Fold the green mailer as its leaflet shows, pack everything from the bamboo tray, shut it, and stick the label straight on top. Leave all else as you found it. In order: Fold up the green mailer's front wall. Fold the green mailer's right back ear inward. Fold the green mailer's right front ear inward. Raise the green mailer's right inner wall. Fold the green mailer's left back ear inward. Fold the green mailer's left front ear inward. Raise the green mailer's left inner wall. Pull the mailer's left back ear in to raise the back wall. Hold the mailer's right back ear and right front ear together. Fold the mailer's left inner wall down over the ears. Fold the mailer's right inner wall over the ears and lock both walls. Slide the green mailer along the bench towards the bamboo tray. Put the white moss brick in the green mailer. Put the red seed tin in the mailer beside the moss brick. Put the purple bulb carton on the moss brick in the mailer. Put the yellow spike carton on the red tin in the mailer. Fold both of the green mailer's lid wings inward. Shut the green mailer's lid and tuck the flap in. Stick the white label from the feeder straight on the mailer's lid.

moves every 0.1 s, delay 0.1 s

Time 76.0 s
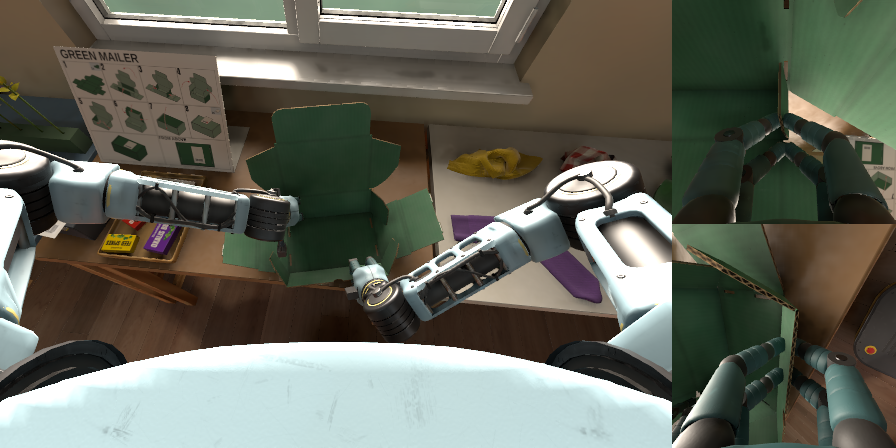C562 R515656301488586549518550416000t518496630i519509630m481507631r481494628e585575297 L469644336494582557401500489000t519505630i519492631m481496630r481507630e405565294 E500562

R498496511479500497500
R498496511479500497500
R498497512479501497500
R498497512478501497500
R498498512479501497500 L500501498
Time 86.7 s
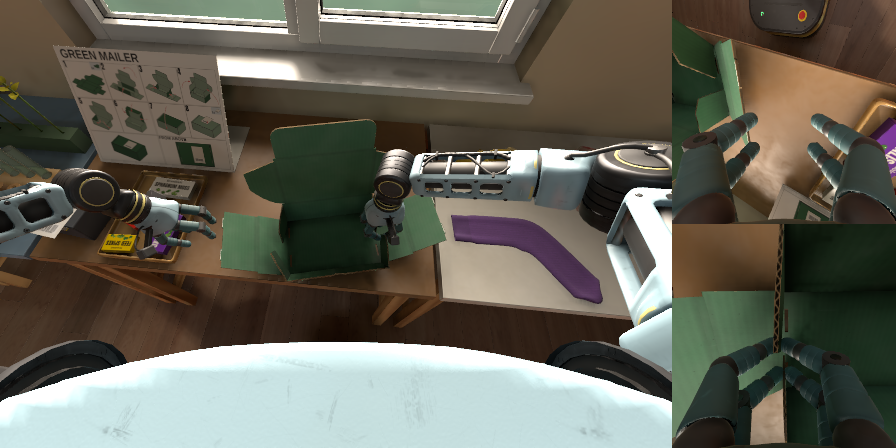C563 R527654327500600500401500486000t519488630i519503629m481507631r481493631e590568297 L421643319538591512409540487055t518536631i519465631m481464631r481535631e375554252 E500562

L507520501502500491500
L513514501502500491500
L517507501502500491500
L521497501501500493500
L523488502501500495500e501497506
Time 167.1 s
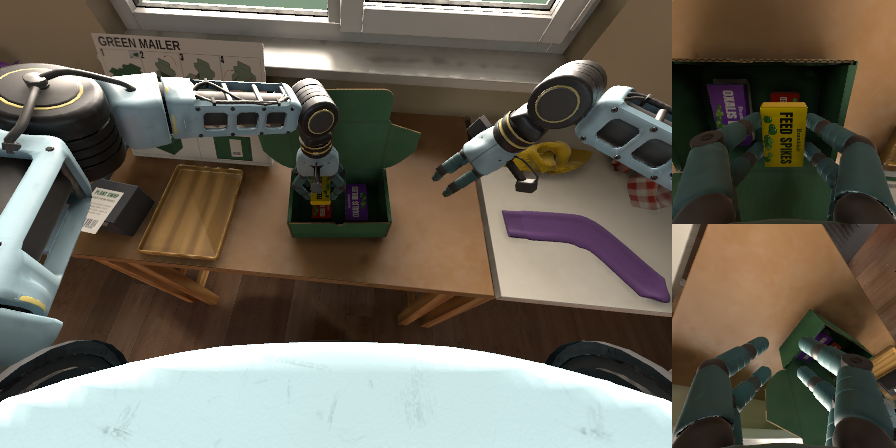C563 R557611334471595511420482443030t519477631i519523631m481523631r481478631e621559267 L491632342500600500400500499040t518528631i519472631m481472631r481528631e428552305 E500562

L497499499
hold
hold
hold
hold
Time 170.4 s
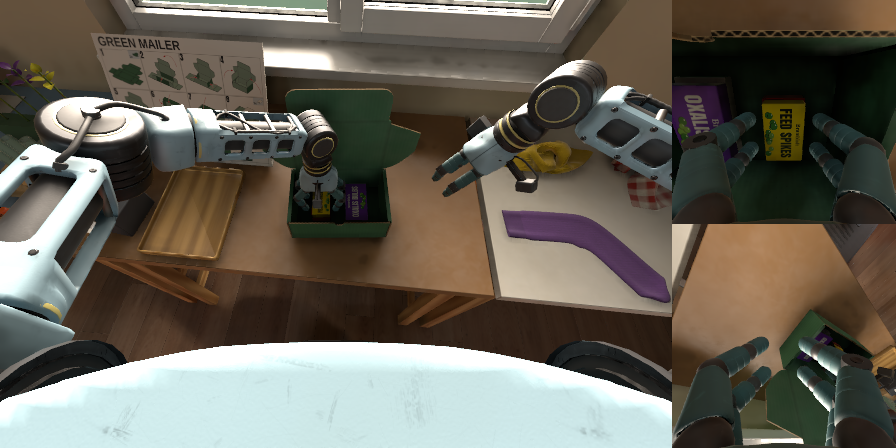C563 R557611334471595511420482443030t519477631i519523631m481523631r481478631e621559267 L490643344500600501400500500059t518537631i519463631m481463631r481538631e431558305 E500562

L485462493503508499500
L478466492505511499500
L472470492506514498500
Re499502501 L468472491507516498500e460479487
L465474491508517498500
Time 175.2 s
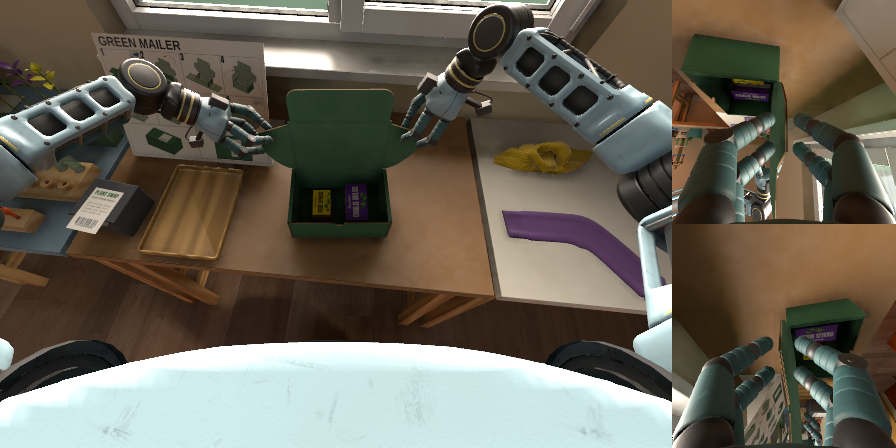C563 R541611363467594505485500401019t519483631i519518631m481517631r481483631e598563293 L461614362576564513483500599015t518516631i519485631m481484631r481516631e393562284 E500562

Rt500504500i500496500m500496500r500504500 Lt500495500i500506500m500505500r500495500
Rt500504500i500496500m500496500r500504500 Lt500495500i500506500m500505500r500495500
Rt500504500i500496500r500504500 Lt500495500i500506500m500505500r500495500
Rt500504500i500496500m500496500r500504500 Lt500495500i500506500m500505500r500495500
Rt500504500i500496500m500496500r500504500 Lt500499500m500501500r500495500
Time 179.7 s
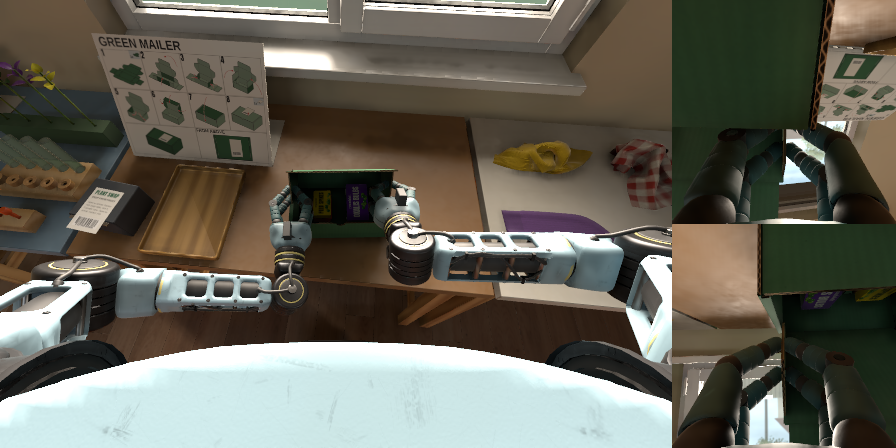C563 R529626336500550587400497502000t519492630i519506629m481507629r481493629e603585278 L476629336496500600400503496000t518508631i519494631m481493630r481507630e409599273 E500562

hold
Rt500504498i500494497m500495498r500507497
R499498498t500501500i500501500m500500499r500501500
R499498497t500498500i500502500m500502500r500498500
R499496495t500496500i500504500m500504500r500496500
R500493489t500489500i500511501m500512501r500489500e502497501
R500489482t500474500i500524501m500524501r500474500
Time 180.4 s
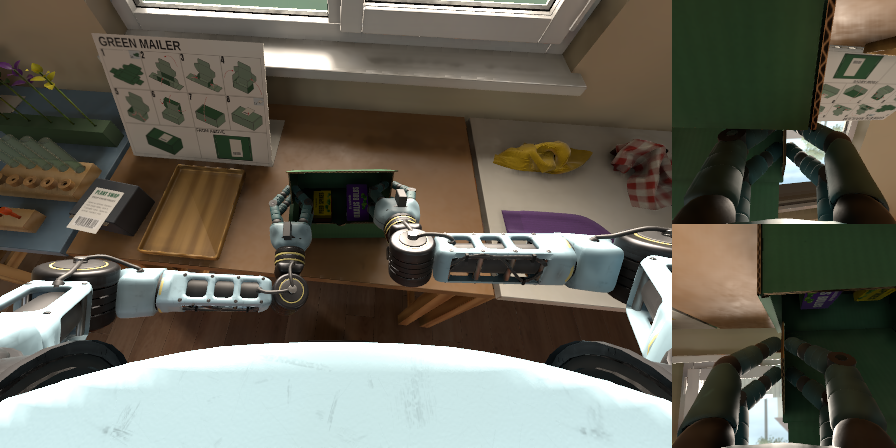C563 R529625335500550587400497502005t519488630i519509629m481510629r481489630e603585278 L476629336496500600400503496000t518508631i519494631m481493630r481507630e409599273 E500562

R501487479498499498500t500467498i500526501m500526501r500471500
R502487480495497496500t500478499i500521500r500479500
R503488487490494492500t500493500i500512500r500490500
R503489494486491490500t500503501m500505500
R503489499484489487500 Li500518490r500485492
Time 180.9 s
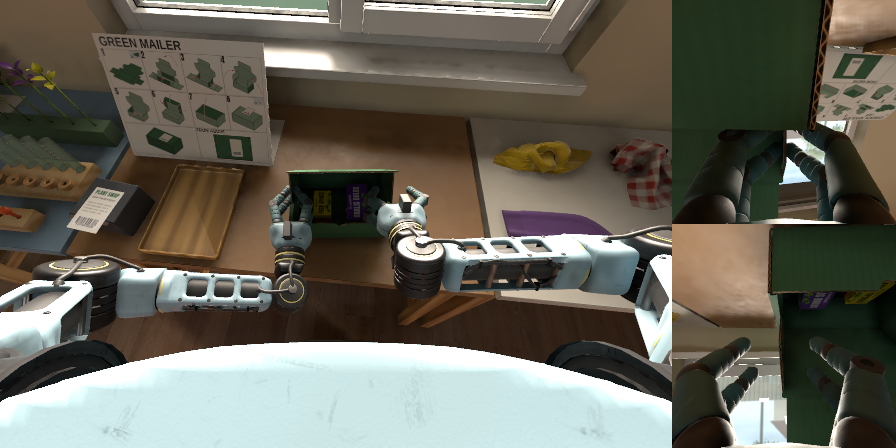C562 R530620328499557582400504496061t519460631i519537631m481537631r481462631e606581279 L476629336496500600400502496000t518508631i519494631m481493630r481507630e409599273 E500562

R503488501483488487500
R502486500483487487500
R502483499483486487500
R502480498484485488500
R501477497484484488500
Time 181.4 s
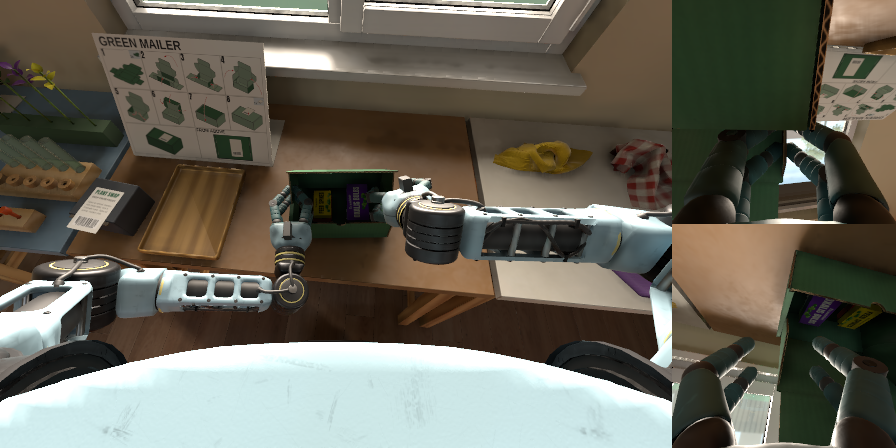C563 R531616328498573568404518478060t519462631i519538631m481537631r481462631e608573282 L476629336496500600400502496000t518508631i519494631m481493630r481507630e409599273 E500562

R500474495485483489500
R499471494486481489500
R499468493487480490500
R498465492487479492500
R497462491488479493500
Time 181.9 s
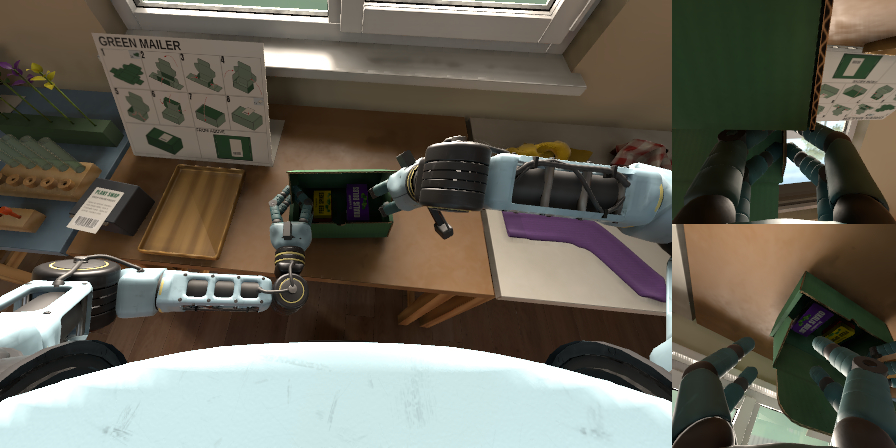C563 R531605326495586551417525450060t519462631i519538631m481538631r481462631e608564285 L476629336496500600400502496000t518508631i519494631m481493630r481507630e409599273 E500562

R495461491488479494500e497475509
R492463493489478494500
R488466497489477494500
R484472501490477494500 Lm500512495
R479478506490478494500
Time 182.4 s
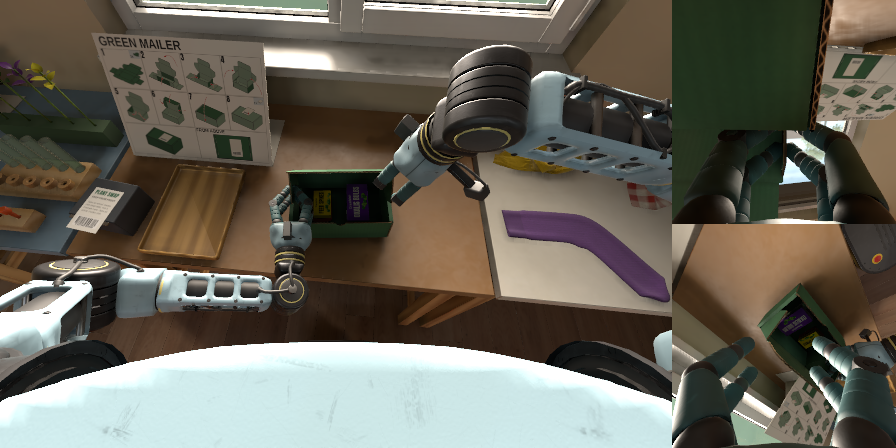C563 R528591323490593534439522424060t519462631i519538631m481538631r481462631e605555290 L476629336496500600400502496000t518508631i519494631m481493630r481507630e409599273 E500562

R475484510490478494500
R470490514490478493500
R465496519490478493500
R461501523490478493500
R457507527490478493500
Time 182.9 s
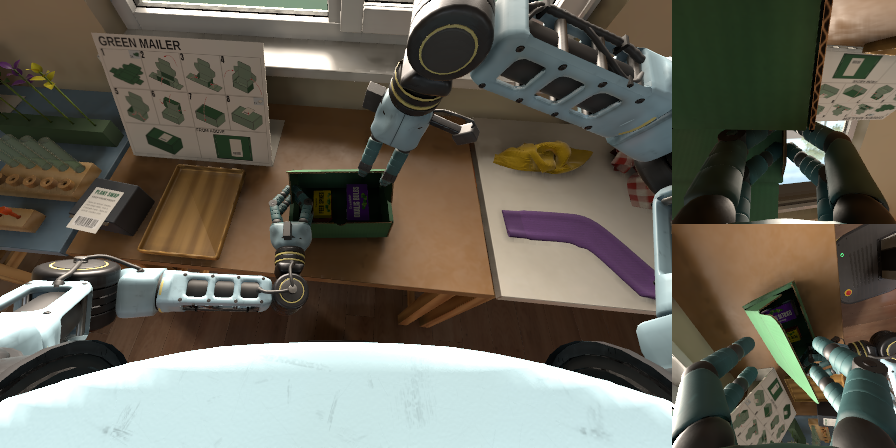C563 R516586328492598517467513406060t519462631i519538631m481538631r481462631e590552301 L476629336496500600400502496000t518508631i519494631m481493631r481507630e409599273 E500562

R453512531491478493500
R450518535491478493500
R450520536492479494500
R463516526495485496500
R479510514498492498500
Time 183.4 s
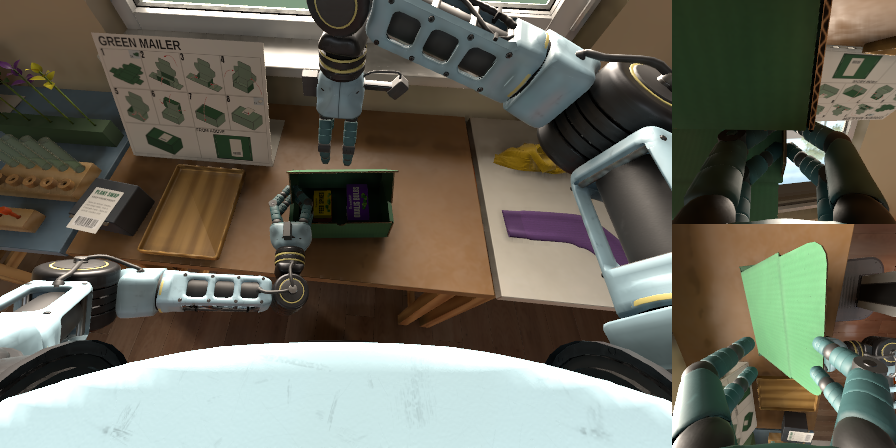C563 R497591341499600500498500400060t519462631i519538631m481538631r481462631e563551307 L477629335496500600400502496000t518508631i519494631m481492631r481507630e409599272 E500562

hold
R500501501 Lt500490495i500519489r500486493
hold
hold
R502507491
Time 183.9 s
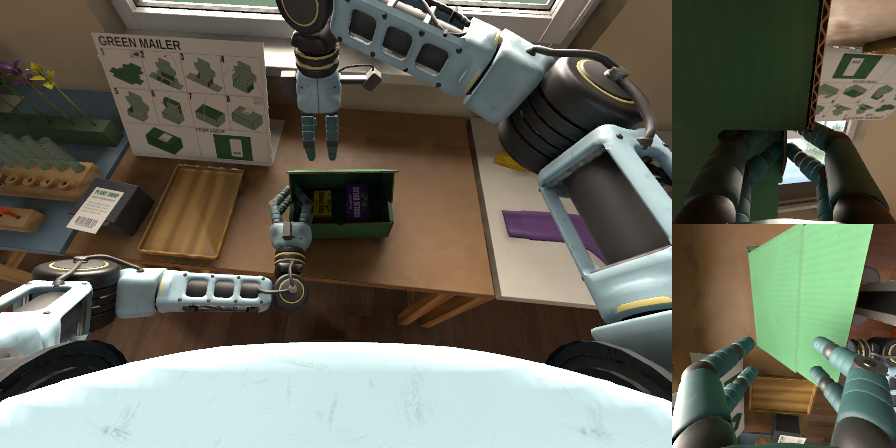C563 R494593343500600500503500400060t519462631i519538631m481538631r481462631e560551307 L476629335496500600400502496000t518508631i519494631m481493631r481507630e409599272 E500562

R502514483500501500500
R503521478 L501500499
R502523478
R502526482
R501528486500500500500e507512498
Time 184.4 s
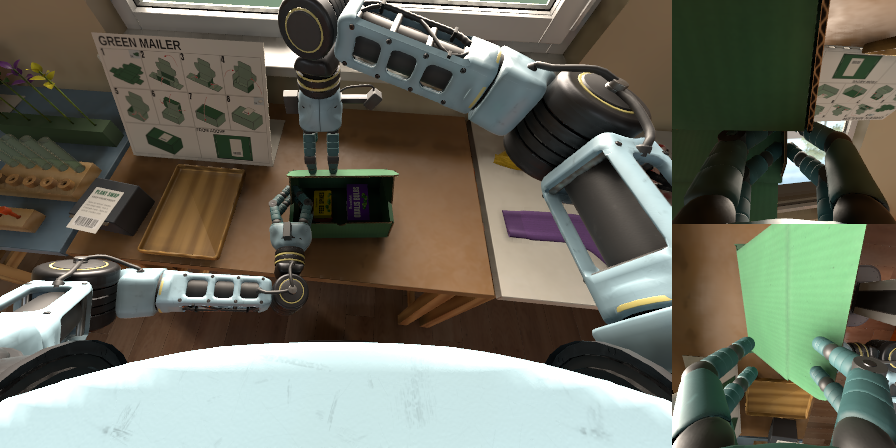C563 R494600337500600500502500400059t519462631i519537631m481537631r481462631e564556307 L476629335496500600400502496000t518508631i519494631m481493631r481507630e409599272 E500562

R501532492
R501532497
R501525500i500501500m500501500
Ri500501501m500501501
hold
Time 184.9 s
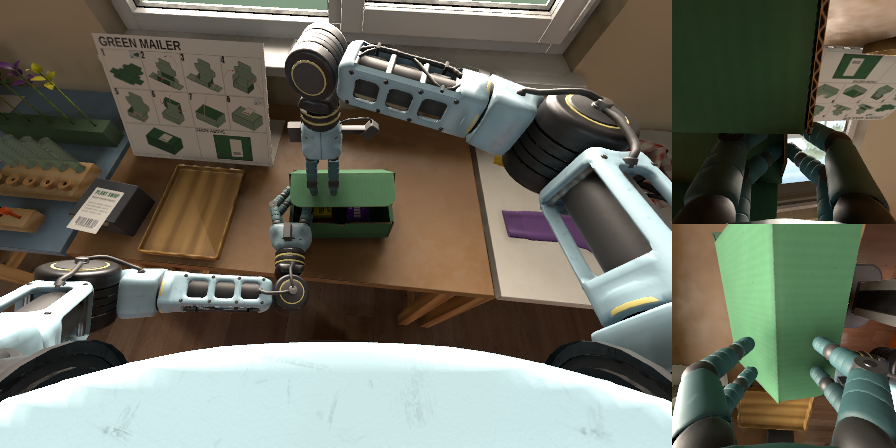C563 R495610335500600499502499400060t519462631i519538631m481538631r481462631e565560306 L477629335496500600400502496000t518508631i519494631m481493631r481506630e409599272 E500562

hold
hold
hold
Ri500501500 Lt500494497i500512494m500507496r500492496
L500499498t500499499i500502499m500501499r500499499
L501499497t500502500i500498500m500498500r500502500
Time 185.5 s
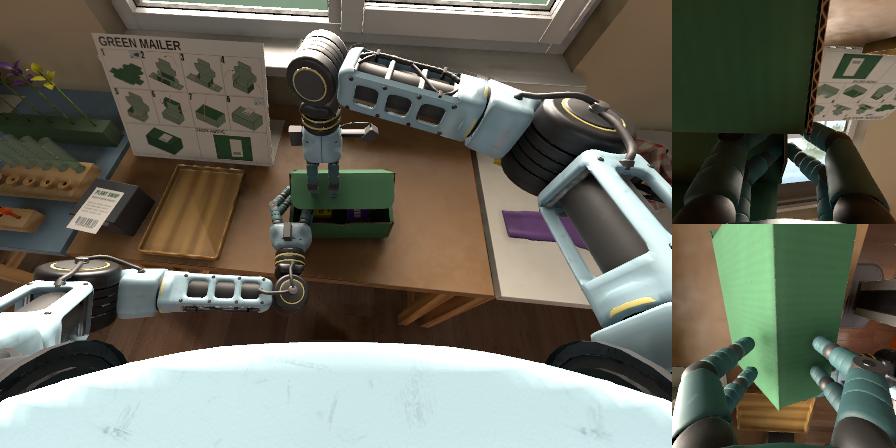C563 R495611335500600499502499400060t519462631i519538631m481538631r481462631e565560306 L476629335496500600400502496000t518509631i519493631m481492631r481507630e409599272 E500562

L500499494t500504500i500496500m500496500r500504500
L500499487t500508500i500490500m500492500r500508500e498500500
Rm500499500 L500500478t500520500i500478499m500480500r500521500
L500500473t500521500i500476500m500478500r500523501
Ri500499500m500498500 L498500472499500500500i500482500m500483500r500518501
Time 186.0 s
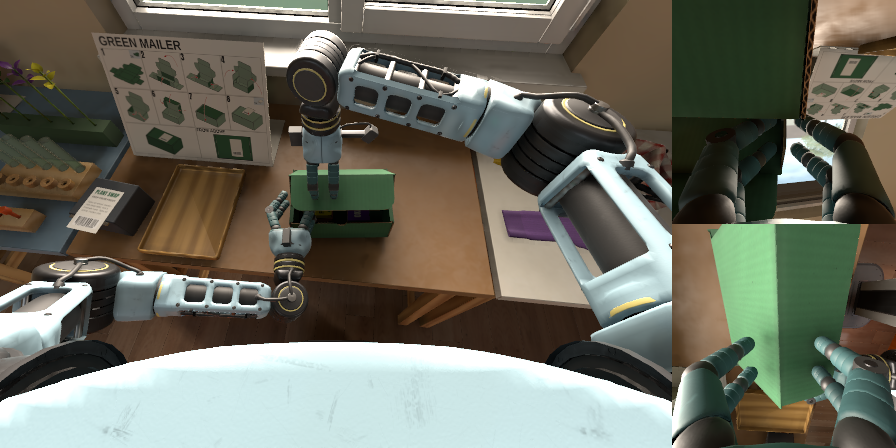C563 R495611335500600499502499400062t519462631i519540631m481540631r481462631e565560306 L476629330496500600400502496034t518526631i519476631m481476631r481524631e408599271 E500562

Ri500498500m500497500 L493499477496501498500t500507500
L486499484491502497500r500504500
Ri500497500m500496499 L482498491486503495500
L480498496482503494500
Ri500497500 L480498499480504493500
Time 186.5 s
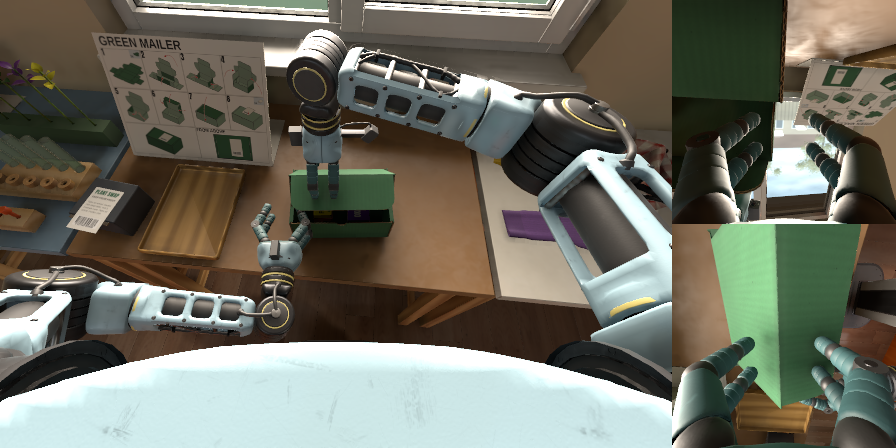C562 R495611335500600499502499400062t519462631i519540631m481539631r481462631e565560306 L471629324499514599400507498050t518533631i519467631m481467631r481533631e400595268 E500562

Ri500496500m500496500 L481498501478505493500
L484499501477506493500
L486499503477506493500e472464495
Ri500496500 L488500504477506493500e475464496
L490500505477506493500
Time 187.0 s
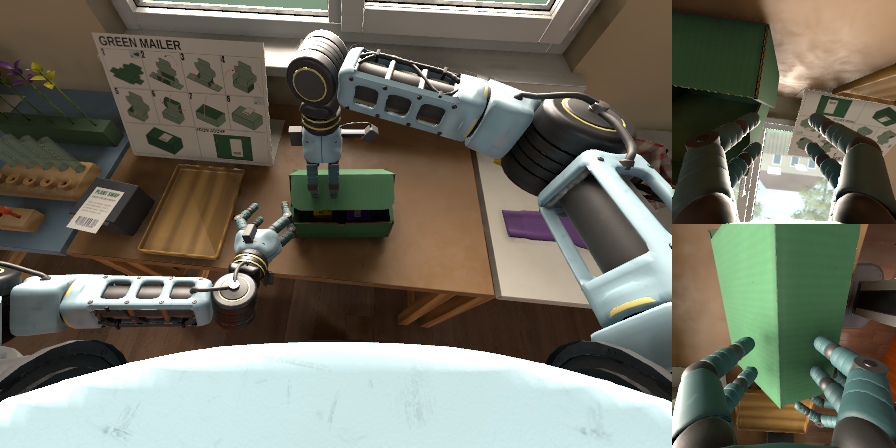C562 R495611335500600499502499400061t519462631i519539631m481538631r481462631e565560306 L465630324509543590401517502050t518533631i519467631m481467631r481533631e388582265 E500562

Ri500496499 L492501506477507493500
L494502507476507493500
Ri500496500 L496502508476507493500
L497502508476507493500
L498502509477508493500
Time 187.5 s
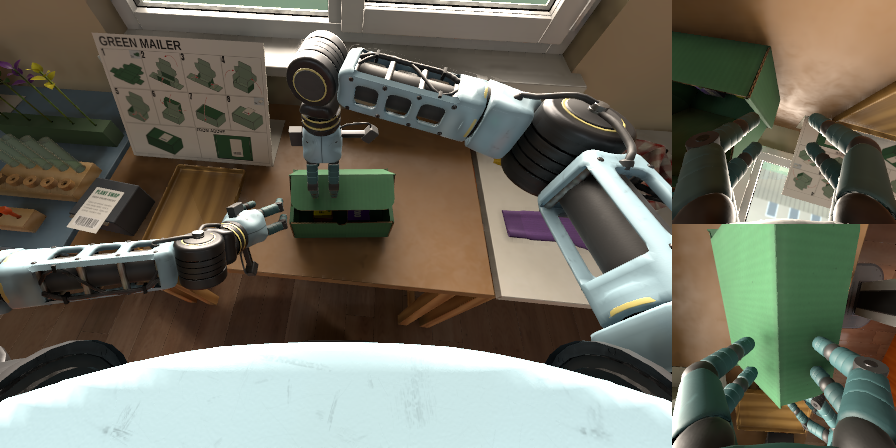C562 R495611335500600499502499400060t519462631i519538631m481538631r481462631e565560306 L462631327522568570404527504050t518533631i519467631m481467631r481533631e382570264 E500562

L499502510477508493500
Rm500497501 L500503510477508493500
L501503511476507492500
Rm500498501 L502503511476507492500
L503503512476508493500
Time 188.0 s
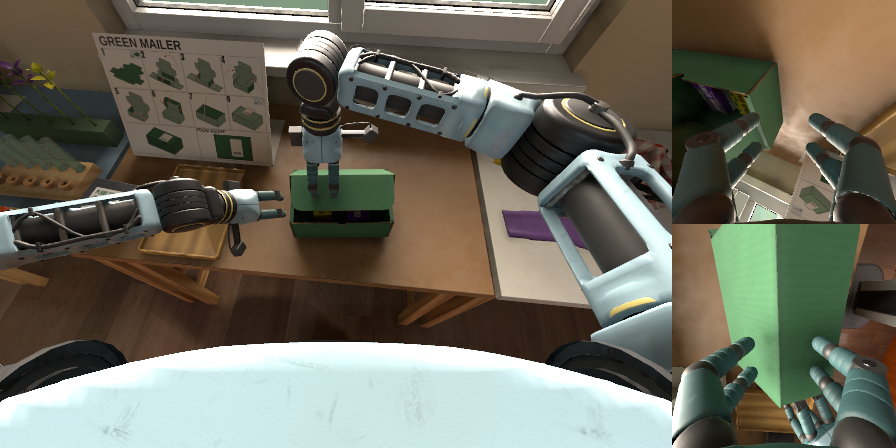C563 R495611335500600499502499400059t519462631i519537631m481538632r481462631e565560306 L462634331537584539408539503050t518533631i519467631m481467631r481533631e382564267 E500562

L504504512477508493500
L505504512477508493500
Ri500499500 L506504512477508492500
L506504512478508493500
Rm500497499 L506502508484506494500
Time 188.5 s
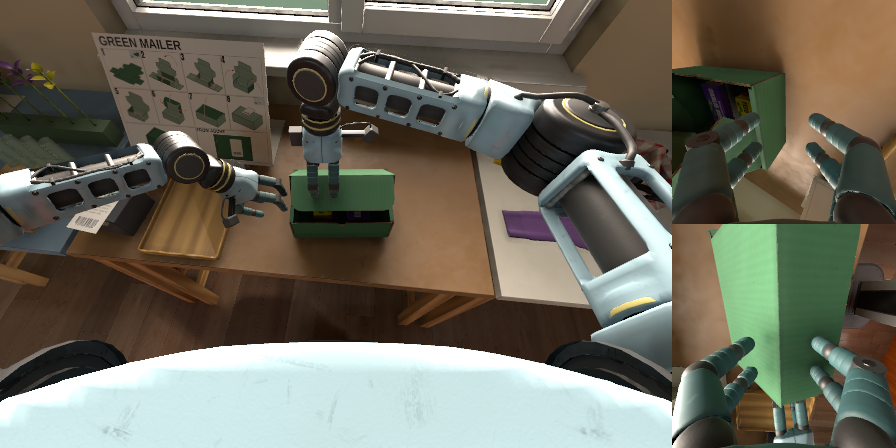C563 R495611335500600499502499400059t519462631i519537631m481538632r481462631e566560306 L463636336547588509412547500050t518533631i519467631m481467631r481533631e387565277 E500562

hold
hold
Ri500499500
Ri500500501
hold
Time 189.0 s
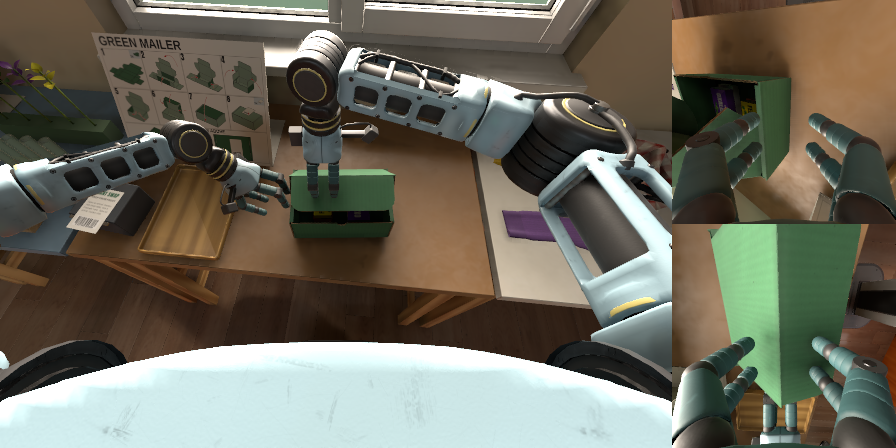C563 R495611335500600499502499400060t519462631i519538631m481537631r481462631e565560306 L464636336550586501414550499050t518533631i519467631m481467631r481533631e390566279 E500562

hold
Rm500499500
hold
Ri500498500 L504504499
L508510499e506501507
L510514499e508504508
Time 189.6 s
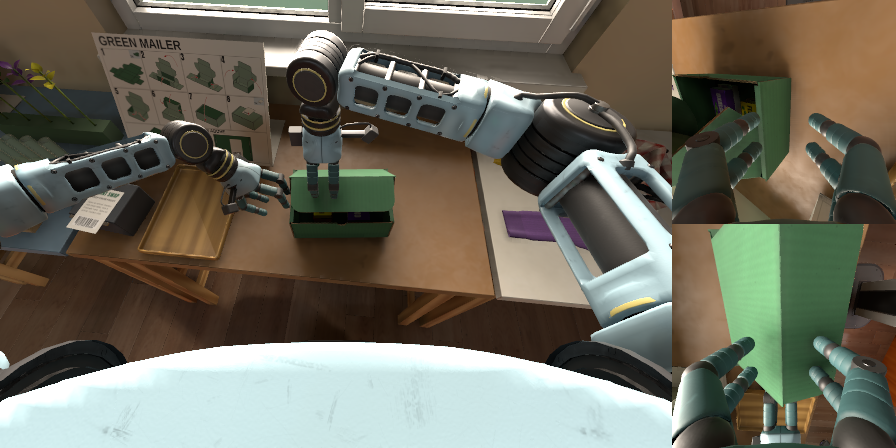C563 R495611335500600499502499400061t519462631i519539632m481537631r481462631e565560306 L465637336550586501414550499050t518533631i519467631m481467631r481533631e390567280 E500562

Rm500500501 L507513499
R501504500505500500500i500498499 L504510499
R501510500512500500500
R501515499519500500500i500497499m500499500
R502519499522500500500
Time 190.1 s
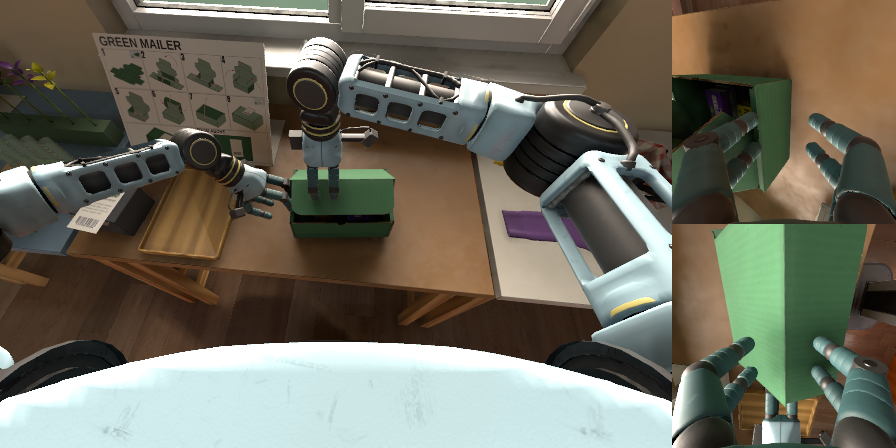C562 R495613335500600509502509400061t519462631i519539631m481541632r481462631e567561306 L466640337551586501414551499052t518533631i519466631m481466631r481533631e392568281 E500562

R502521498523500501500 Li500502500
R501522497524500501500m500496500
R501522497522500501500 Lm500501501
R501521497520500501500i500499501
R501521498514500500500
